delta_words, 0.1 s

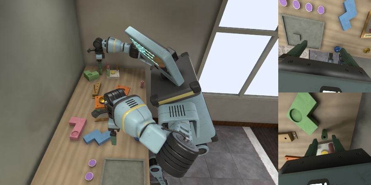R -291 802 1305, 0 100 -1, -15 1 99, 48. L -63 660 495, 0 100 0, 5 0 100, 110. Base. Camera 1717, 4 64 77, 100 -7 0

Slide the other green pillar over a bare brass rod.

R down 10 tipaway 0 L right 0 B500500500
